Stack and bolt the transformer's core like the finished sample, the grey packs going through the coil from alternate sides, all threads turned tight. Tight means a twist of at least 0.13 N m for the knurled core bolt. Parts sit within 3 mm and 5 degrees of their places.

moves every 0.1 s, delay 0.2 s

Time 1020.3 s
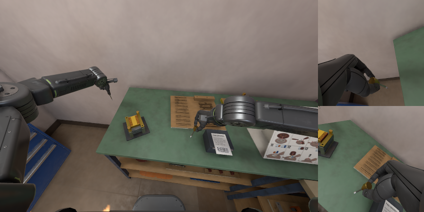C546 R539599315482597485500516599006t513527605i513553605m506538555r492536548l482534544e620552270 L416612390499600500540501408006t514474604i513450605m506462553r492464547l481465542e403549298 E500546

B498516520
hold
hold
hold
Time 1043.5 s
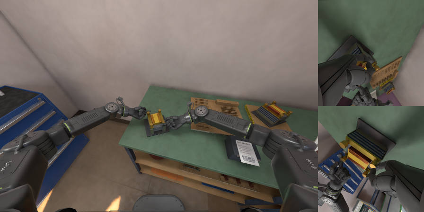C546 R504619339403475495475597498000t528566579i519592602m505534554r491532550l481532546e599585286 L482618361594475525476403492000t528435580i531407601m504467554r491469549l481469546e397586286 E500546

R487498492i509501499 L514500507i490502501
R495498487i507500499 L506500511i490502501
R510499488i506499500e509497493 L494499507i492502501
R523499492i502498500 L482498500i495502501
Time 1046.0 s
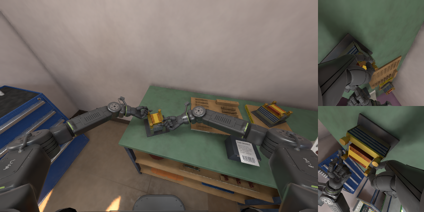C546 R501619339403475496475597497000t528566579i520592602m505534554r491532550l481532546e598585287 L485618362594475525476403491000t528435580i530407601m504467554r491469549l481469546e398587287 E500546

R511498487i505499500 L494499507i491503501e504499504
R524498491i501500500 L481498500i494502501
R532499497i497500500 L472499494i501500500
R532499501i496500500 L470499490i504499499
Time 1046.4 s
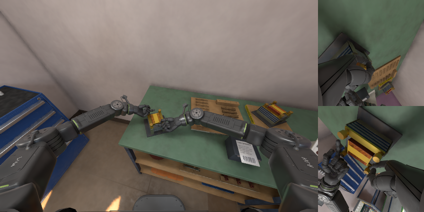C546 R498618335403474496474597498000t528566579i528592602m505534554r491532550l481532546e599585286 L487618365594474524475403493000t528435580i521409603m504467554r491469549l481469546e402587289 E500546

R523500510 L481500485i505499499
R511500516 L494500481
R497499514 L506499486
R489499507 L512500493
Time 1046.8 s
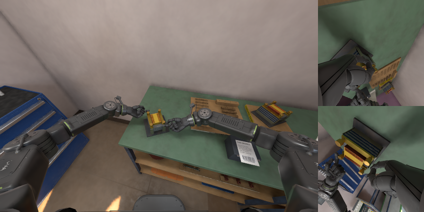C546 R508618336403474495474597498000t528566579i525592602m505534554r491532550l481532546e603584282 L478618363593474525475403493000t528435580i522409602m504467554r491469549l481469546e396586286 E500546

R484499501i502500500 L515500498i498500500
R481499499 L518500500i494500501
R481499499i504500500 L519500502
R481498499i505500500 L520500502i491501501
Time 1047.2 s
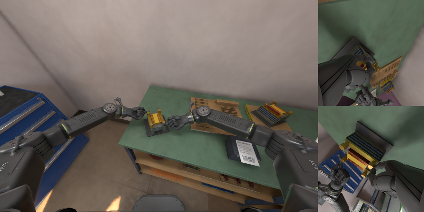C546 R507619339403474495475597497000t528566579i519592602m505534554r491532550l481532546e601584285 L480618360593474525476403492000t528435580i530408601m504467554r491469549l481469546e395586284 E500546

R481498499i506500500 L521499502i491501501
R482499498i507500500 L520499502i490501501
R487499492 L514499506i490502501
R495498486i507500500 L506500510
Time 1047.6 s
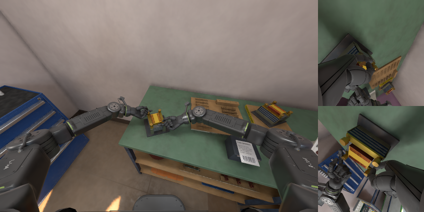C546 R501619339403475496475597497000t528566579i519592602m505534554r491532550l481532546e598585287 L485618362594475525476403491000t528435580i529407601m504467554r491469549l481469546e398586287 E500546

R510498487i507499500 L494499507i492503501
R524499491i503500500e514496489 L482499500i495502501
R533499497i498500500 L472499494i501500500
R533499501 L470499490i504499500
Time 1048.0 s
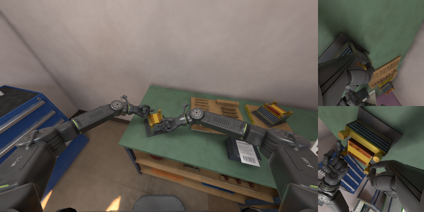C546 R498619336403475496475597498000t528566579i526592602m505534554r491532550l481532546e599585286 L487619364594475524476403492000t528435580i521408602m504467554r491469549l481469546e402587289 E500546

R522499509i497500500 L480499485i505499499e484496488
R510500516 L494499481
R497500514 L506500485
R489500507 L512500493
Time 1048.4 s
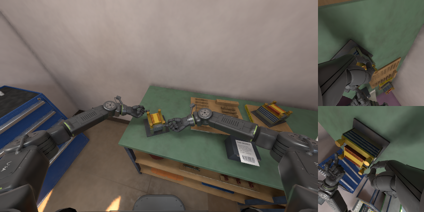C546 R508618336403474495474597498000t528566579i525592602m505534554r491532550l481532546e603584282 L478618363593474525475403493000t528435580i522408602m504467554r491469549l481469546e396586285 E500546

R484499501i502500500 L516500498i498500501
R481498499 L518500500i496501501
R480498499 L519500502i494501501
R480498499i505500500 L520499502i492501501
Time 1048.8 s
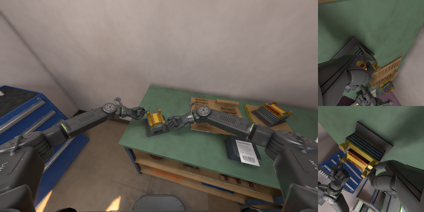C546 R507619339403474495475597497000t528566579i520592602m505534554r491532550l481532546e601584285 L480618360593474525476403492000t528435580i530408601m504467554r491469549l481469546e395586284 E500546

R480499499i506500501 L521499502i491501501
R481499498i507499501 L519499502i491501501
R486498491i507499501 L513500507i490502501
R493498486i507499500 L505500511
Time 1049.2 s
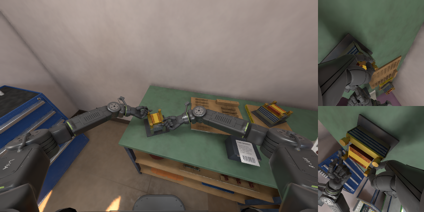C546 R501619339403475496475597497000t528566579i519593601m505534554r491532550l481532546e598585287 L484618362594475525476403491000t528435580i530407601m504467554r491469549l481469546e398586287 E500546

R509498487i507498500e509497493 L494499507i491502501
R524499491i502499500 L482498500i494501501
R533499497i498500500 L473498494i501499500
R533499499 L470499491i504499500
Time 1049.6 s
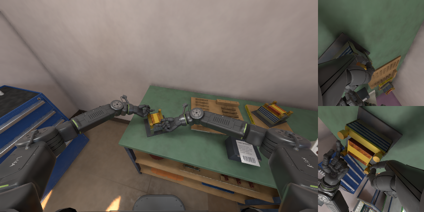C546 R498618335403474496475597498000t528566579i527592602m505534554r491532550l481532546e599585286 L486618365594475524476403493000t528435580i521409602m504467554r491469549l481469546e402587289 E500546

R523499500i497500500 L478500493i505499499
hold
Ri499500500
hold
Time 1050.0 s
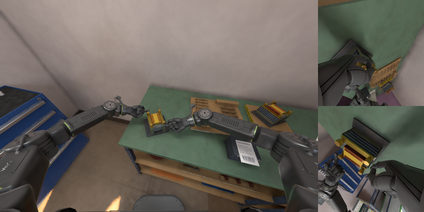C546 R509619335403474495474597498000t528566579i525592602m505534554r491532550l481532546e604584282 L477618363593474525475403493000t528435580i523408602m504467554r491469549l481469546e396586286 E500546

hold
hold
R500499508 L503499491
R498499516 L506499484
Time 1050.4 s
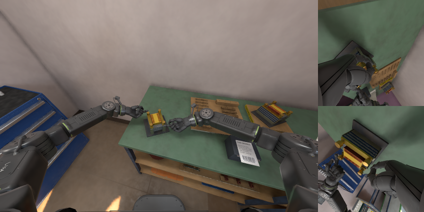C546 R509618335404474495474597498000t528566579i524592602m505534554r491532550l481532546e604584281 L476618363593474525475403493000t528435580i524408602m504467554r491469549l481469546e396586285 E500546

R493499515 L510499486
R487500507 L512499493
R484499501i502501500 L516499499i498501501e508499509
R482499499 L518499501i494501501
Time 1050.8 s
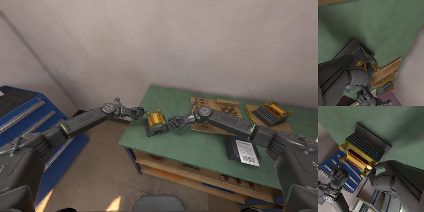C546 R509619339404474495474597498000t528566579i520592602m505534554r491532550l481532546e602584283 L478618360593474525475403492000t528435580i529408601m504467554r491469549l481469546e394586283 E500546

R481498499i505501500 L519499502i493501501
R479498499i506500500 L520500502i491502502
R480498499i507500500 L520499502
R481498498i508499500 L519499502i490503502
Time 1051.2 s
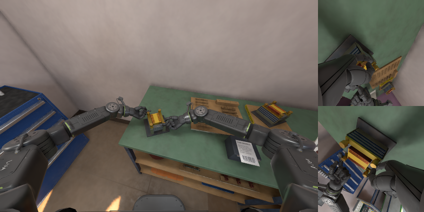C546 R503619339403475495475597497000t528566579i519594602m505534554r491532550l481532546e599585286 L483618361594475525476403492000t528435580i530406601m504467554r491469549l481469546e397586286 E500546

R486498492 L514499507
R493498486i507498500 L506499511i490504502
R509498487i507498500e510498492 L495499507i492504502
R524499491i503498500e514496489 L482498500
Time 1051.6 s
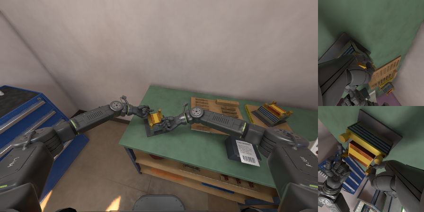C546 R498619338403475496475597497000t528566579i522594601m505534554r491532550l481532546e597585287 L486618363594475524477403491000t528435580i526406601m504467554r491469549l481469546e400586289 E500546

R533499497i498500500 L472498493i502500500
R533499501i496500500 L470499490i505498499
R523499509 L480500485
R511500516 L494500481
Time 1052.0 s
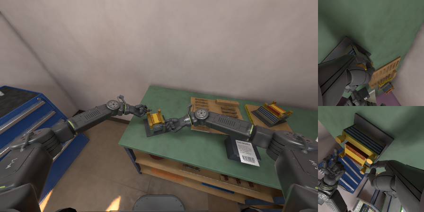C546 R505618335403474496474597498000t528566579i527592602m505534554r491532550l481532546e601584284 L481618364593474525475403493000t528435580i520410603m504467554r491469549l481469546e399586288 E500546

R497499514 L506500485
R488499507 L512500493
R483499502i502500500 L516500498i498500500
R481499499i505500501 L518499501i494500500
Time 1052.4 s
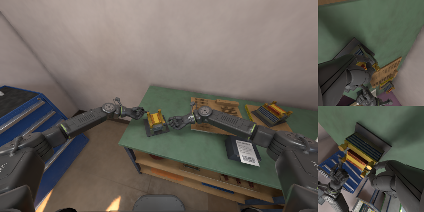C546 R509619339404474495474597498000t528566579i520591602m505534554r491532550l481532546e602584283 L478618360593474525475403492000t528435580i529408602m504467554r491469549l481469546e394586283 E500546

R480499499i506499501 L519499502
R480498499i507500501 L521499502i492501501
R480498499i508499500 L522500502i491501501e513501512
R482498498i508500500 L521499503i490502501
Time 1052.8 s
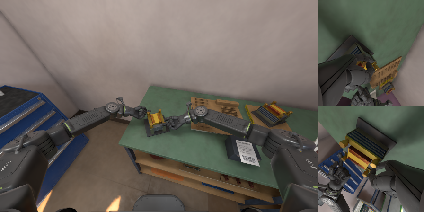C546 R503619339403475495475597497000t528566579i519593602m505534554r491532550l481532546e600585286 L483618361594475525476403492000t528435580i530407601m504467554r491469549l481469546e397586286 E500546

R486498492i508500500 L515499507i490503502
R491498487i507499500 L509499512i490502501
R497498487i506497500 L506499510i492503501
Ri501498500 Li495503501
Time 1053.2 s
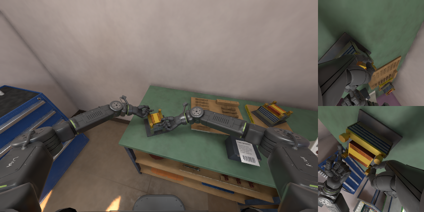C546 R499619338403475496475597497000t528566579i524594602m505534554r491532550l481532546e598585287 L486618363594475525477403491000t528435580i527406601m504467554r491469549l481469546e400586289 E500546

Ri497500500 Li502500500
Ri496501500 L499499500i504499500
Li505498500
Li503499500
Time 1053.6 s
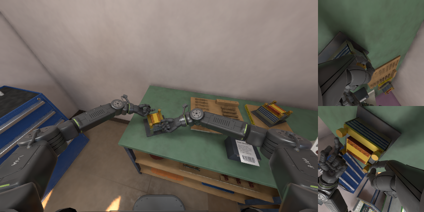C546 R497618335404474495474597498000t528566579i527592602m505534554r491532550l481532546e598585286 L487618366594474524475403493000t528435580i520409602m504467554r491469549l481469546e402587290 E500546

Ri499500500 L500499499
R505500498 L496499498
R511499498e505496497 L489499496
R521499499e510495493 L478499494
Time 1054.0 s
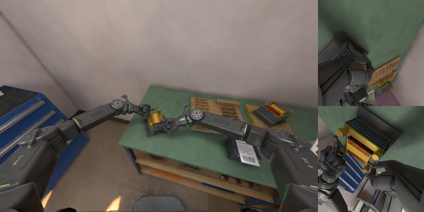C546 R497618335404474495474597498000t528566579i525592602m505534554r491532550l481532546e598585286 L487618366593474525475403493000t528435580i524408602m504467554r491469549l481469546e402587290 E500546

R531499499e515494488 L468499492
R538500504e515496487 L464501484
R541501512501501500500e511497490 L468504472
R532501528500502500500e498499503 L481506457500501499500
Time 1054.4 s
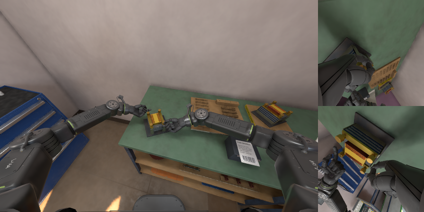C546 R505618335404474495474597498000t528566579i524592602m505534554r491532550l481532546e601584284 L480618364593474525475403493000t528435580i524408602m504467554r491469549l481469546e399586288 E500546

R516500544500503500500 L496508445
R499498557500504500500 L509505438
R489497563500507500500e458510532 L516500435
R483497560500508500500 L520495440
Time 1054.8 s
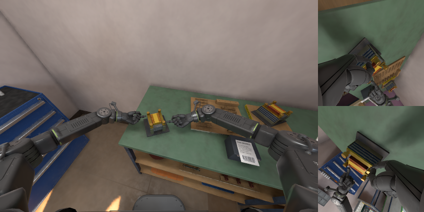C546 R514619343403474497474597499000t528566579i524592602m505534554r491532550l481532546e602584283 L473620353593474525475403493000t528435580i524408602m504467554r491469549l481469546e389586278 E500546

R479498552500509500500 L524491449500500500500
R474498539501508500500 L529491466
R469499523 L533494485
R466500510 L535497500
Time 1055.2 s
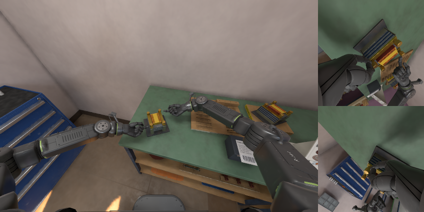C546 R511618363404474504474597501000t528566579i524592602m505534554r491532550l481532546e589586293 L479619333593474525475403493000t528435580i524408602m504467554r491469549l481469546e383583270 E500546

R465500503500502499500 L535499508
R468499500 L531499509
R474499499 L525499507
R483499499 L517499504
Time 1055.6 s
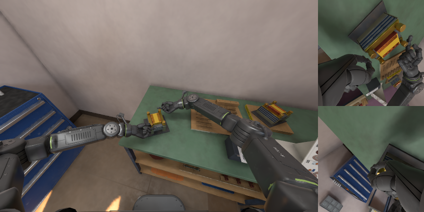C546 R498618370404474508474597503000t528566579i524592602m505534554r491532550l481532546e579587298 L492618331593474525474404494000t528435580i524408602m504467554r491469549l481469546e386582276 E500546

R491499498
L504499500
hold
hold
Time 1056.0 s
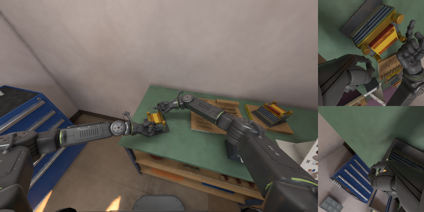C546 R493618370404474509475597503000t528566579i524592602m505534554r491532550l481532546e575587299 L497618333593474525474404494000t528435580i524408602m504467554r491469549l481469546e391581282 E500546

R500499499
R500499498 L500499501
R499499491500500501500 L498500507e503501502
R500499484 L496500513e503504501
R505499484 L491500510500501501500
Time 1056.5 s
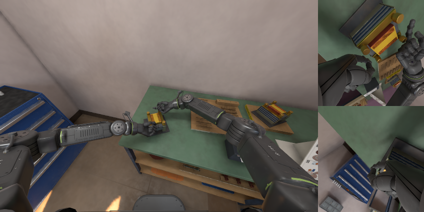C546 R492618370404474509475597503000t528566579i524592602m505534554r491532550l481532546e575587300 L497618333593474525475403494000t528435580i524408602m504467554r491469549l481469546e391581283 E500546

R510499488 L487499504
R513499490i497499501 L482498499
R514499491 L479499498502500500500i503498499
R514500493i494498501 L478499498
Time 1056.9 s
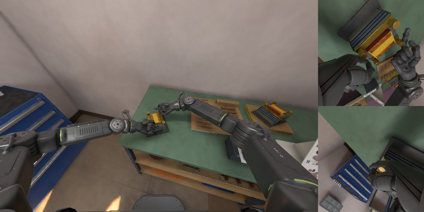C546 R494618366404473508474596504000t528566579i530593601m505534554r491532550l481532546e579588297 L494618335594475525475403495000t528435580i520409602m504467554r491469549l481469546e390581282 E500546

R514500493i492497502 L478499498i505499499
R515500494i491497502 L480499497i506499499
R515500495i490497502e508496498 L481499496i507499499
R512500504 L488499490i508499500
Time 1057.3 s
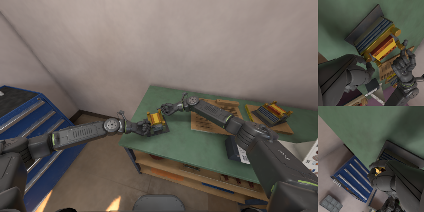C546 R499618365404473508474596504000t528566579i531593601m505534554r491532550l481532546e583588295 L489618334593474525474403495000t528435580i518408602m504467554r491469549l481469546e387582277 E500546

R505499512i490497501 L497499485i508500500
R492499513i491497501 L511499488i507500500
R480499509i493498501 L523500496i506500500
R472499505i500501500 L533499504i499500500
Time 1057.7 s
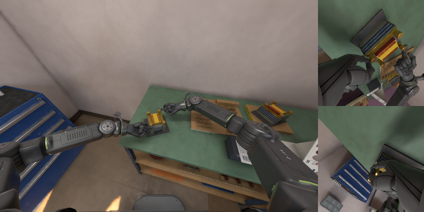C546 R503618367404473508474596504000t528566579i524592602m505534554r491532550l481532546e584587296 L485618332593474524475403494000t528435580i524407602m504467554r491469549l481469546e384582274 E500546

R471499501i504502499 L533500509i497500500
R478499493i505502499 L522499513
R488499484 L508499515i498500500
R501499484i502500500 L495499511
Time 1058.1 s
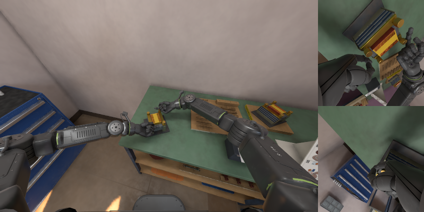C546 R495618370404474508474596503000t528566579i521591602m505534554r491532550l481532546e577587299 L494618332593474524475403494000t528435580i526408602m504467554r491469549l481469546e389581280 E500546

R509499488 L488499504
R513500490 L482498500
R514500491i493499501 L479498498i503499500
R514500493 L477499498i504499500
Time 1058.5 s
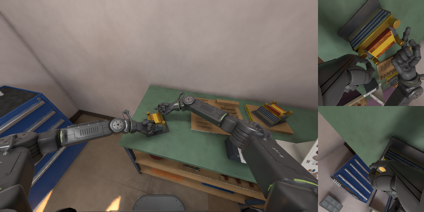C546 R494618366404473508474596504000t528566579i530593601m505534554r491532550l481532546e578588297 L495618335593474525475403495000t528435580i520409602m504467554r491469549l481469546e390582282 E500546

R515500494i491498502 L477499498i505499500
R516500493i490498502 L479498497i506500500
R516499495e509496497 L481498496i507500500
R512499503i490498501e499495503 L488499490i508500500
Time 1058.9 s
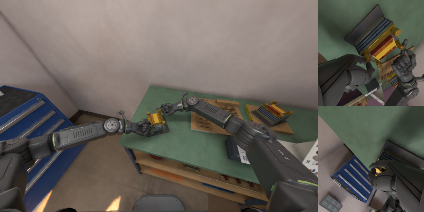C546 R499618365404473508474596504000t528566579i530594601m505534554r491532550l481532546e583588295 L489618334593474525474403495000t528435580i518407602m504467554r491469549l481469546e387583277 E500546

R506499512i489498501 L497499484i509501500
R493500512i491498501 L511499488
R481499509i494497501 L523499496i506500499
R472499505i501498500 L532499504i499500500
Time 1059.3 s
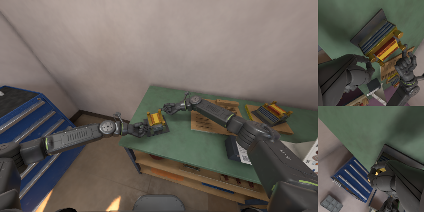C546 R503618367404473508474596504000t528566579i524594602m505534554r491532550l481532546e583587296 L486618332593474524475403494000t528435580i524407602m504467554r491469549l481469546e384582273 E500546

R471499502i505500500 L533500509i496500500
R478499493 L522500513
R488499484 L508499516
R501499484 L494499511
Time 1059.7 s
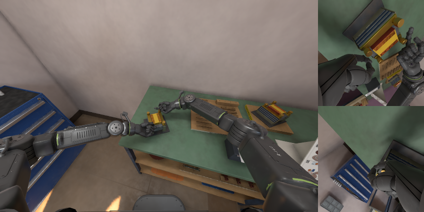C546 R494618370404474508474596503000t528566579i522592602m505534554r491532550l481532546e577588299 L496618333593474524475403493000t528435580i525407602m504467554r491469549l481469546e389582280 E500546

R509499487i500501499 L487498504
R513500490i498500500 L482498500i502500500
R515500491i496499500 L479498498i505500500
R515500493i494499501 L478499498i506500500
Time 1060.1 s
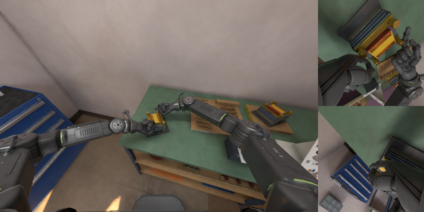C546 R493618367404473508474596504000t528566579i530593601m505534554r491532550l481532546e578588297 L495619335593474525475403495000t528435580i520408602m504467554r491469549l481469546e390583281 E500546

R515501494i492499501 L478499498i507500500
R516501494i491499501 L479498498i507500500
R516500496i491498501 L480498497i508500500
R512500504i490499501 L487499491i509501500
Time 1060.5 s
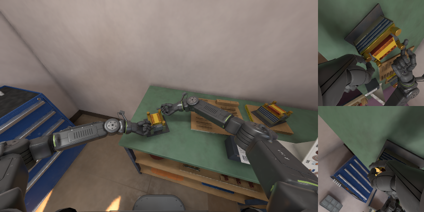C546 R499618365404473508474596504000t528566579i531592601m505534554r491532550l481532546e583588296 L489618334593474525474403495000t528435580i520408602m504467554r491469549l481469546e387584277 E500546

R505500512i490499501e489495509 L496499485
R493500513 L510499488
R481499509i493499501 L522499496i504501500e510494519
R473499505i500501500 L532499504i499500500e518494530
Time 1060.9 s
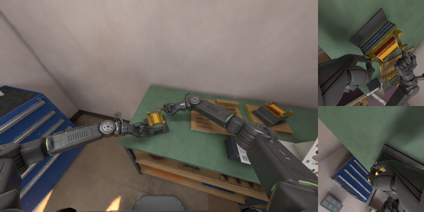C546 R502618368404473508474596503000t528566579i522591602m505534554r491532550l481532546e583588296 L486618331593474525475403494000t528435580i527408602m504467554r491469549l481469546e385583273 E500546

R471499503i504501500 L533500507i496499500e521493532
R479499501 L524500505e516496523
Ri503500499 Le509498512
R497499498 L504499499
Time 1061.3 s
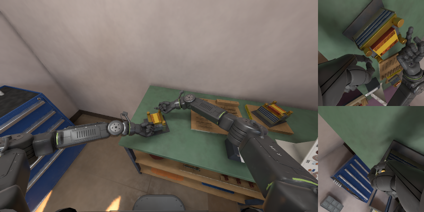C546 R495618370404474508474596503000t528566579i521592602m505534554r491532550l481532546e577587299 L494618332593474524475403494000t528435580i527408602m504467554r491469549l481469546e389581280 E500546

Ri501500500
hold
hold
hold
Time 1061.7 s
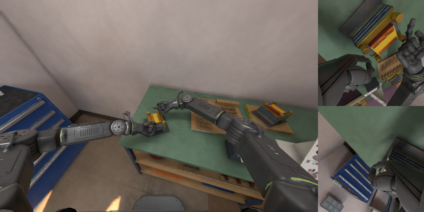C546 R492618370404474509474596503000t528566579i524592602m505534554r491532550l481532546e575587300 L497618333593474524475403493000t528435580i525407602m504467554r491469549l481469546e391580283 E500546

R500499490 L498500507
R501499483 L495500513
R505499482 L491500511500499500500
R510499488499500500500 L487500504
R514500490 L482499500
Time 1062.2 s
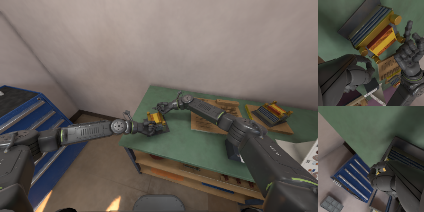C546 R492618369404474509474596503000t528566579i524592602m505534554r491532550l481532546e577587299 L497618334594474524475403493000t528435580i525407602m504467554r491469549l481469546e391581283 E500546

R514500491i493500500 L479499498i503499499
R514500492i492500500 L478499498i505499499
R514500493i491499500 L478499498i506498499
R515500493i490499501 L479499498i507498499
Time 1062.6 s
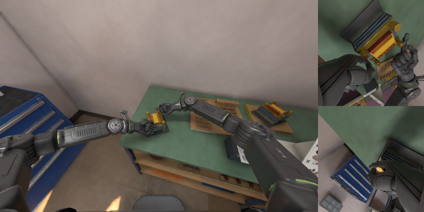C546 R495618366404474508474596504000t528566579i531593601m505534554r491532550l481532546e581587297 L493618335593474526475403495000t528435580i520409602m504467554r491469549l481469546e388582280 E500546

R515500495i489499501 L481498497i508498499
R512500503i488499501 L487499490i509498499
R505500512 L497499485
R492500512i490499501 L511499488502500501500
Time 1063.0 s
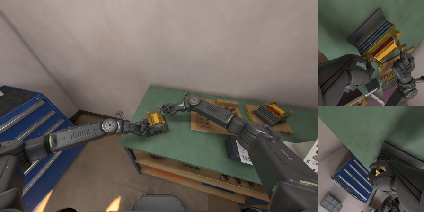C546 R501618365404474509474596504000t528566579i530592601m505534554r491532550l481532546e585587295 L487618334593474525474403495000t528435580i519409602m504467554r491469549l481469546e385583275 E500546

R480499509i493499501 L523499497i505499500
R472499505 L532499504i499500500
R470499502i499500500 L533500509i496501501
R478499493i502501500e492498504 L522499513
